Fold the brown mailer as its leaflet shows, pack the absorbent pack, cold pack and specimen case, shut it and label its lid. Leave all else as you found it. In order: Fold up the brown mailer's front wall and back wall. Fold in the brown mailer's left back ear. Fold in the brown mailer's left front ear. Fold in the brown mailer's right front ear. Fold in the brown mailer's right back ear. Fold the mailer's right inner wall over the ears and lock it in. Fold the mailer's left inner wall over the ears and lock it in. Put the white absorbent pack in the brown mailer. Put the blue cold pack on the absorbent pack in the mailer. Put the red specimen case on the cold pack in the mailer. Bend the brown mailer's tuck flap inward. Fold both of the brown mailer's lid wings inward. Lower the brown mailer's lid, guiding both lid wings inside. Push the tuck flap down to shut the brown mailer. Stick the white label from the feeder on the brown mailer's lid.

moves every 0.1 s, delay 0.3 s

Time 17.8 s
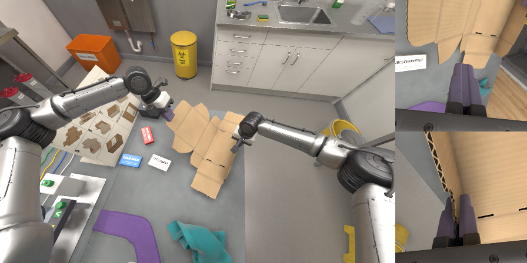C561 R553663319496600496414499552003e606585264 L473615330544588483583453469000e384579292

R489501481497526502500 L497515519499497494500e504506502
R487502481497526502500 L498514520499497494500e506509502
R486502482497525502500 L498514519498497494500
R484502484498525501500 L498514520498498495500
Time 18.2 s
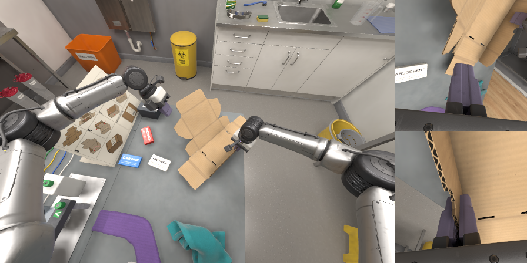C561 R550662313492600495439499579003e608584262 L471620339552584482579445473000e386582293

R482501485498525501500 L498514520499498495500
R480501486499525500500 L498515519499497494500
R480502487499524498500 L499515518498497494500
R478504489499524496500 L500517518498498496500
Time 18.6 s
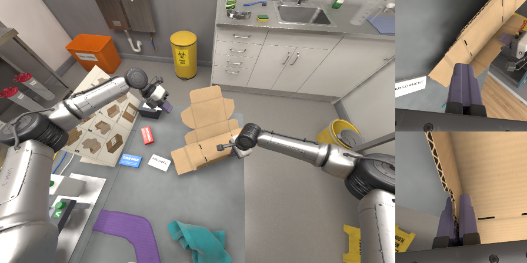C561 R544663306490599498472499596003e609586262 L470626348559579482575438478000e390587294

R478504491499524495500 L503518517499499496500
R482504494499519495500 L506522515500499497500
R487503495499513496500 L509525512500498497500
R493502497499507498500 L512528509
